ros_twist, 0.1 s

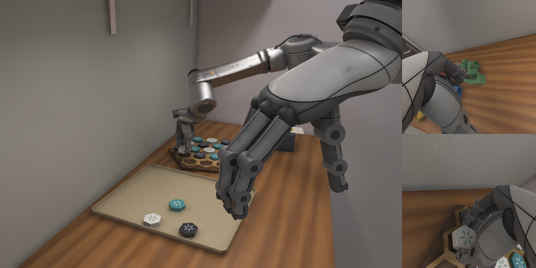R 489 -783 49, 0 0 -100, 7 -100 0, 37, tips 14 24 134, 26 77 136, 7 77 135, -11 45 62. L 613 5 351, 0 0 -100, -100 0 0, 104, tips 9 10 133, 25 -112 135, 6 -113 135, -11 -113 131. Base. Camera 793 254 514, -31 -88 -36, -95 32 4

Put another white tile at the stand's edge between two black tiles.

right_twist: {linear: {x: 0.013, y: -0.002, z: -0.039}, angular: {x: 0.05, y: -0.07, z: -0.09}}
right_gripper: {position: 0.022}
right_thumb: {thumb_x: 0.000, thumb_y: -0.021, thumb_z: 0.001}
right_index: {index_x: 0.000, index_y: 0.000, index_z: 0.000}
right_middle: {middle_x: 0.001, middle_y: 0.011, middle_z: -0.001}
right_ring: {ring_x: 0.000, ring_y: 0.000, ring_z: 0.000}
left_twist: {linear: {x: 0.000, y: 0.000, z: 0.000}, angular: {x: 0.00, y: 0.00, z: 0.00}}
left_gripper: {position: 0.104}
left_thumb: {thumb_x: 0.000, thumb_y: 0.000, thumb_z: 0.000}
left_index: {index_x: 0.000, index_y: 0.000, index_z: 0.000}
left_middle: {middle_x: 0.000, middle_y: 0.000, middle_z: 0.000}
left_ring: {ring_x: 0.000, ring_y: 0.000, ring_z: 0.000}
cmd_vel: {linear: {x: 0.000, y: 0.000}, angular: {z: 0.00}}
